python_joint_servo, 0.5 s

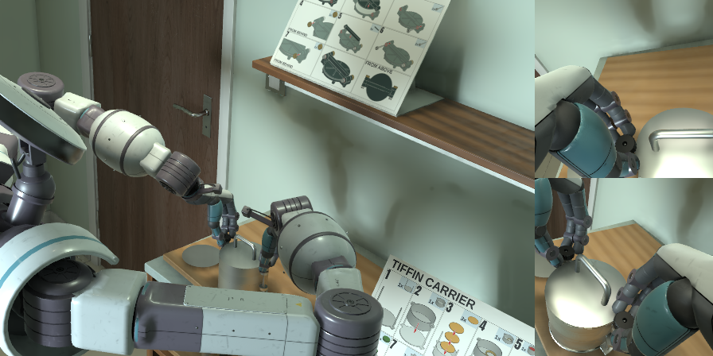R joints 113 46 -94 110 78 -48 38, 692 -16 993, -16 20 -97, 81 58 -2, 19, tips 21 40 153, 34 79 155, 9 79 154. L joints 121 51 -104 126 48 -78 114, 681 140 992, 10 -23 -97, -89 -46 1, 21, tips 23 -36 153, 34 -78 155, 9 -76 154. Torso joints 456. Base. Camera -379 -1217 2075, 58 66 -47, 77 -63 7
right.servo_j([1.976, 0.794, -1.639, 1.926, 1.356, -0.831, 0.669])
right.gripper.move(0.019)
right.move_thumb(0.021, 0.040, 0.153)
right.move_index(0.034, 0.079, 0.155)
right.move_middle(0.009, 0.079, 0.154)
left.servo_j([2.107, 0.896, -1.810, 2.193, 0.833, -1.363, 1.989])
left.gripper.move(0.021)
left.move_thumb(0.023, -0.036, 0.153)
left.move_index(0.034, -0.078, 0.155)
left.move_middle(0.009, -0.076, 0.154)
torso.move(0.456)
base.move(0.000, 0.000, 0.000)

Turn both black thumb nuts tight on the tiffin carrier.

right.servo_j([1.894, 0.740, -1.568, 2.091, 0.824, -1.255, 1.610])
right.gripper.move(0.002)
right.move_thumb(0.023, 0.058, 0.147)
right.move_index(0.032, 0.069, 0.152)
right.move_middle(0.008, 0.069, 0.151)
left.servo_j([2.146, 1.027, -1.869, 2.067, 1.177, -0.772, 1.026])
left.gripper.move(0.002)
left.move_thumb(0.023, -0.055, 0.148)
left.move_index(0.033, -0.068, 0.152)
left.move_middle(0.008, -0.067, 0.150)
torso.move(0.459)
